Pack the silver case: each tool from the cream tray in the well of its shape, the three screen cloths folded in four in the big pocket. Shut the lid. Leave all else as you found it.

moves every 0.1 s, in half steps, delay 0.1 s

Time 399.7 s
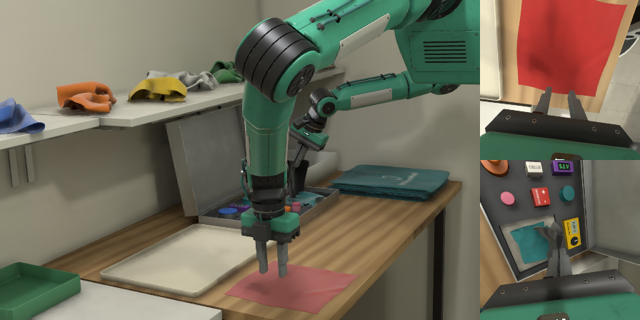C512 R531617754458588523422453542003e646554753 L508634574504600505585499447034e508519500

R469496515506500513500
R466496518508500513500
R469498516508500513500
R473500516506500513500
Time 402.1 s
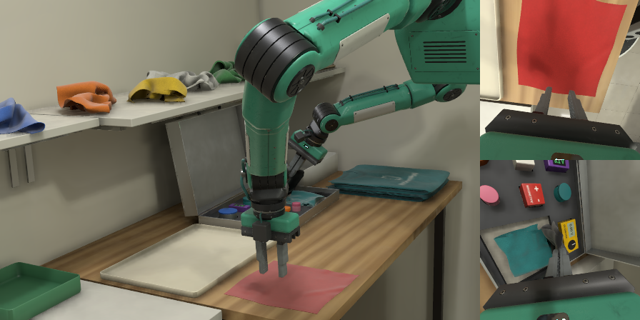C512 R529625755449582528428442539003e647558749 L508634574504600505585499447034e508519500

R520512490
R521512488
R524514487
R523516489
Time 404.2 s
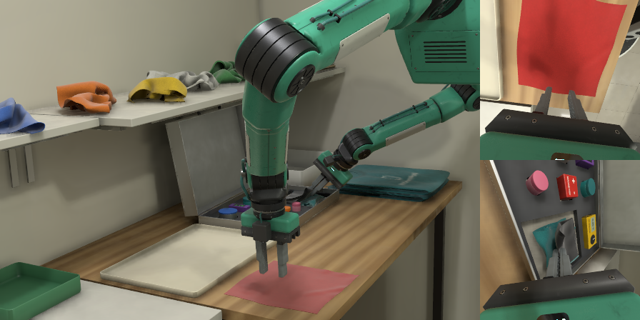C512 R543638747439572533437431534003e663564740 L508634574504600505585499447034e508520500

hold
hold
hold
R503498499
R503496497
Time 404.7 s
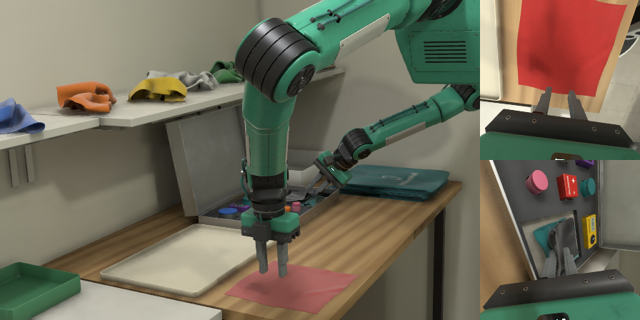C512 R543638747439572533437431534016e663564740 L508634574504600505585499447034e508520500

R508490496
R513484494
R518480491
R520476490
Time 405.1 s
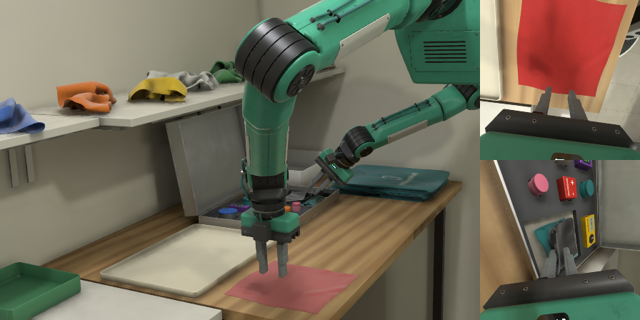C512 R545636746439572533437431534016e665564741 L508634574504600505585499447034e508520500

R520472492
R519468490
R518466491
R516464491
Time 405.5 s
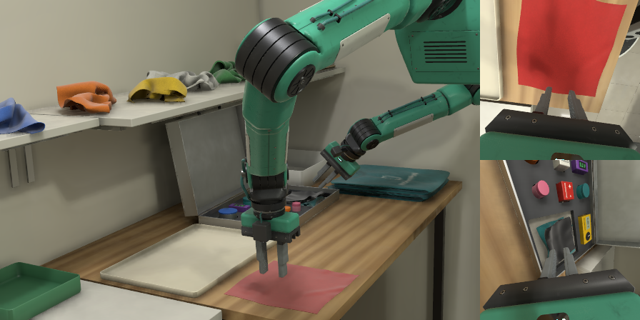C512 R549630744439572533437431534016e669560742 L508634574504600505585499447034e508520500

R513470494
R508482496
R504490499
hold
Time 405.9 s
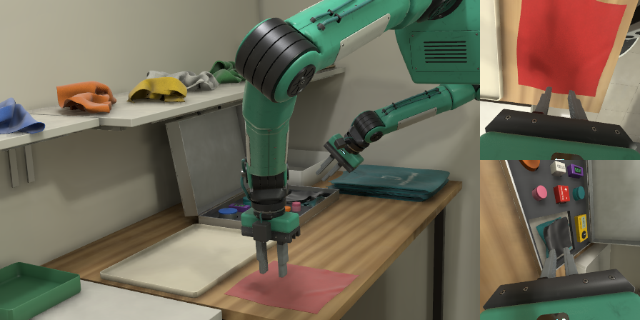C512 R551624743439572533437431534016e672557744 L508634574504600505585499447034e508520500

hold
hold
R501500498498502499500
R501500498496506499500
R500500500492514497500
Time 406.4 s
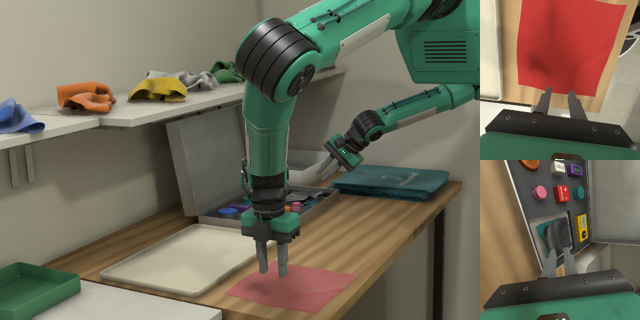C512 R551624743440573533437431536016e672557744 L508634574504600505585499447034e508520500

R500502500489522496500
R500504500485528495500
R499504502482532496540
R497504501482534496540
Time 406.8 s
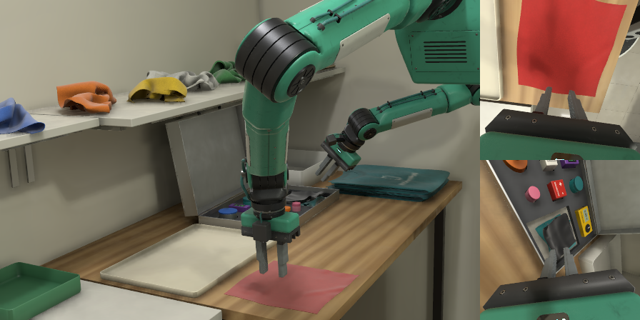C512 R550625743449578536444438556019e668562741 L508634574504600505585499447034e508520500

R499504502483534494540
R500504500483532494524
R499504502483532494500
R499506502481534493500
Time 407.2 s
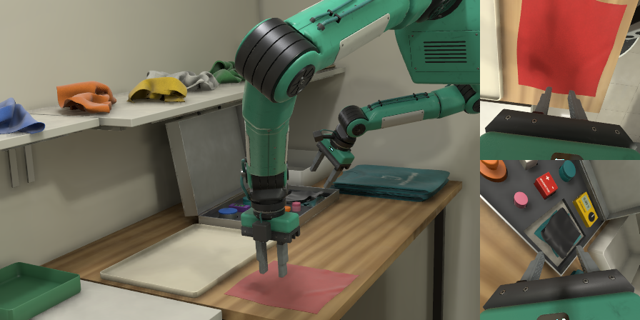C512 R550626744460584537456447573065e664566738 L508634574504600505585499447034e508520500

R497506501481534493500
R497506501483532494500e468518489
R497506501483534494500
R497508501483534494500
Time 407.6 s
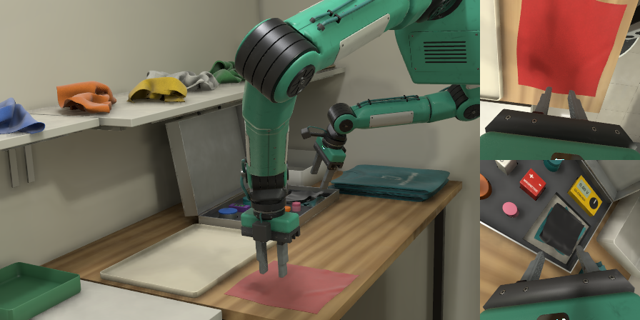C512 R549628744474591532478462590065e656572734 L508634574504600505585499447034e508520500

R497506501482532496500
R499506502482532496500
R497508501483532494500
R497508501481532493500
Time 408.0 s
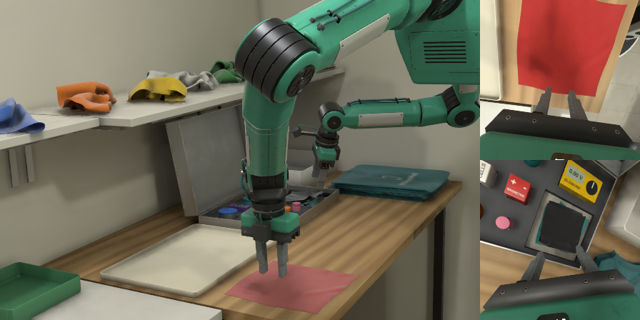C512 R548630744485596525499475597065e650575730 L508634574504600505585499447034e508520500

R497506503481534493500
R497508501483534494500
R497508501483532494500
R499508504482532496500
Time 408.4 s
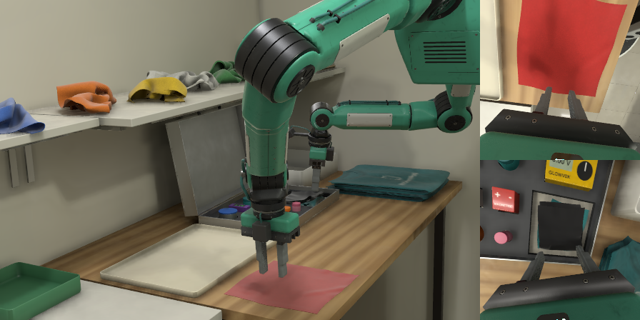C512 R547632745494599514523488597065e644578726 L508634574504600505585499447034e508520500

R499508504482532496500
R497508501485530495500
R497506501487526495500
R499504502491518497500
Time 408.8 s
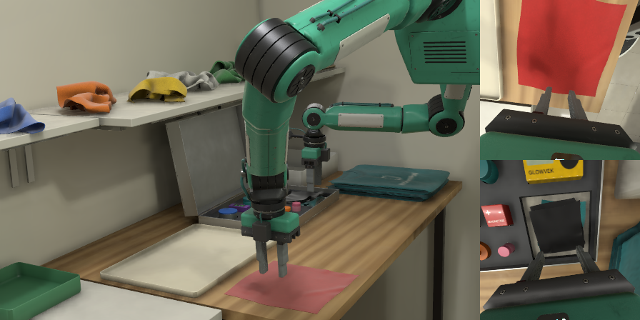C512 R546634745499600504542497591065e639579724 L508634574504600505585499447034e508520500

R499500502494510498500
hold
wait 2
R504500499
hold
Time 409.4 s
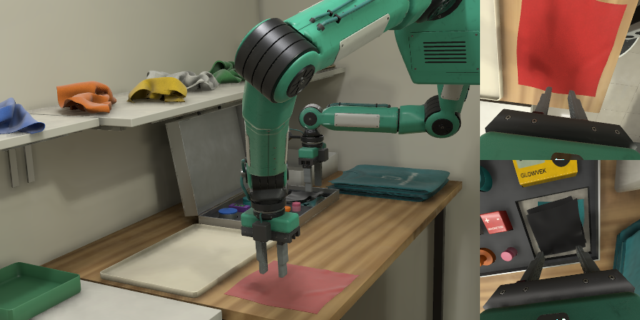C512 R546634745500600500548500588065e637580723 L508634574504600505585499447034e508520500

R502504501
R502506501
R502508501
R502510501
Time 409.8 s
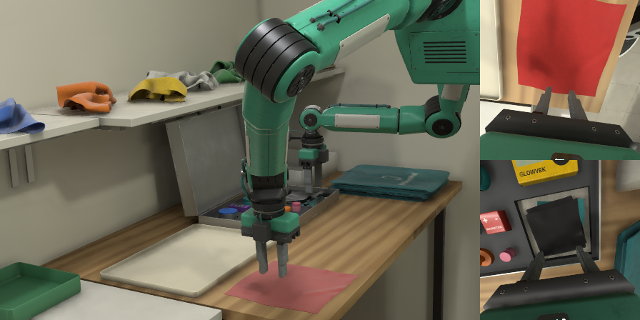C512 R546635745501600500548500588065e637580723 L508634574504600505585499447034e508520500

R502510501
R503510499
R503510499
R502510501
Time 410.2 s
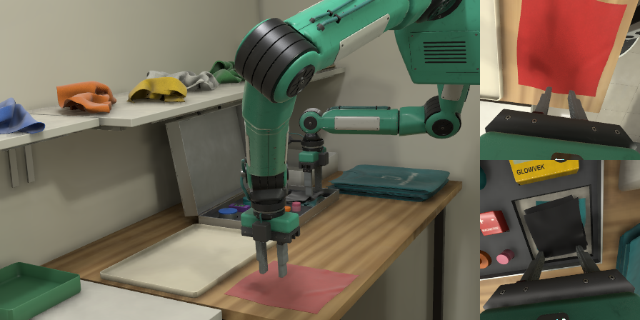C512 R546638745501600500547500588065e637580722 L508634574504600505585499447034e508520500

R502510501
R502510501499500502500
R503510499
R503510499
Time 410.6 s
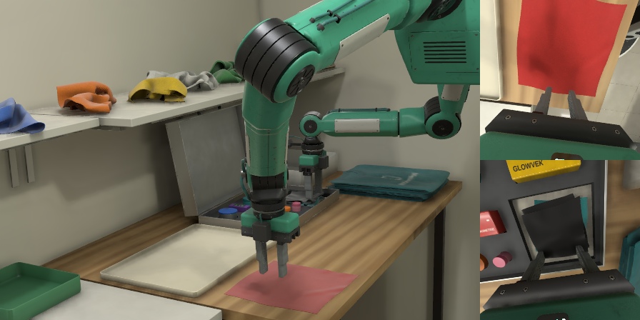C512 R546640746500600500547500588065e637581722 L508634574504600506585499447034e508520500

R502510501
R502510501
R500510500
R501510498
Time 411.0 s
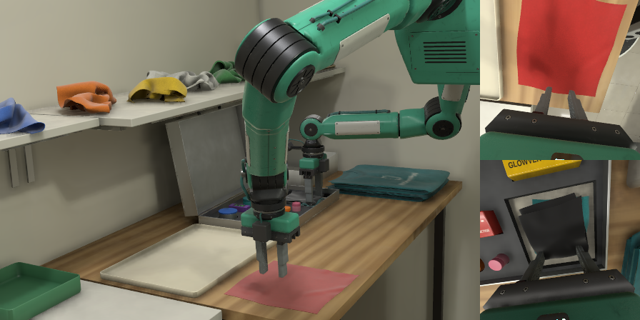C512 R546643746500600500548500588065e636581721 L508634574504600506585499447034e508520500

R503510499
R504510499
R503498499
R503496499
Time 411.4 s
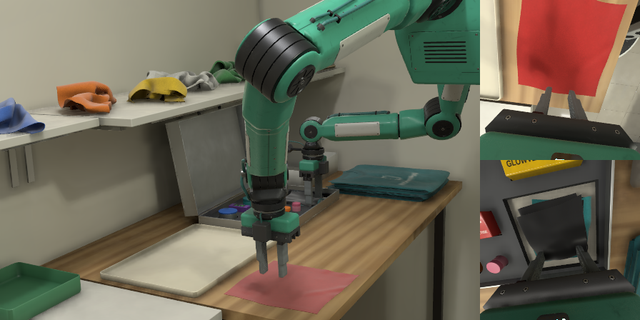C512 R546644746500600500547501588065e636581721 L508634574504600506585499447034e508520500

hold
hold
hold
R502498501
R502496501
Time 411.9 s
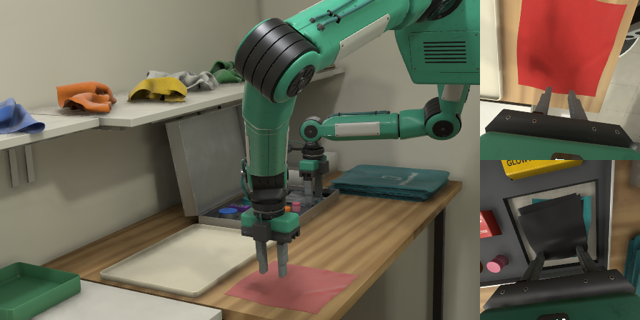C512 R546644745500600500547500588065e636581721 L508634574504600506585499447034e508520500

R502492501
R503482499
R504468499
R506456496
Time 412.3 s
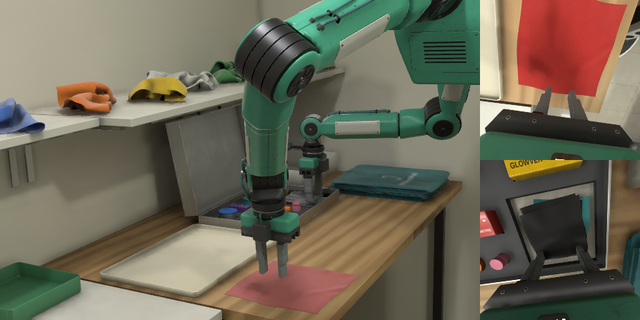C512 R546641745500600500547500588065e637581721 L508634574504600505585499447034e508520500

R508452490500498500500
R516458474500492500500
R526466450500484500500
R538476429499476502500
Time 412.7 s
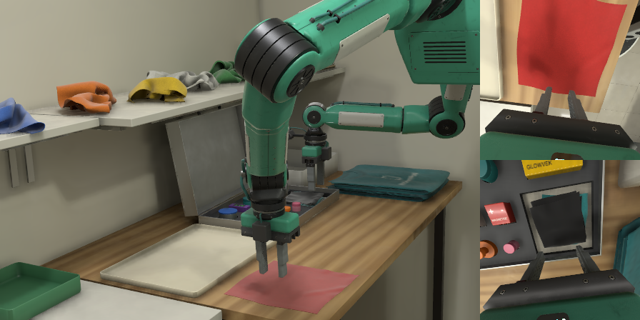C512 R549631739500600500542500591065e642581722 L508634574504600505585499447034e508520500

R545484416499472502500
R540488412499472502500
R533490408497472501500
R518494407498470499469
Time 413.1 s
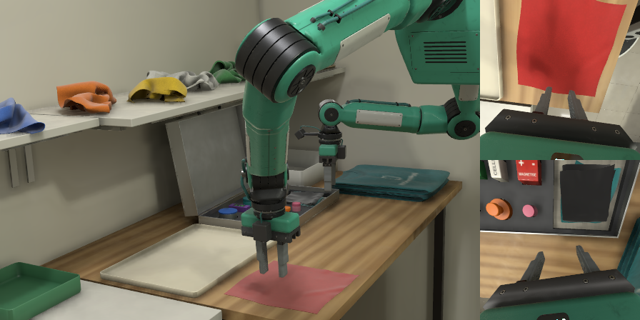C512 R556629723498600500525500597065e650581720 L508634574504600506585499447034e508520500

R497500408500470500500
R483502405499468502500
R475504402499468502500
R475504404497468501500
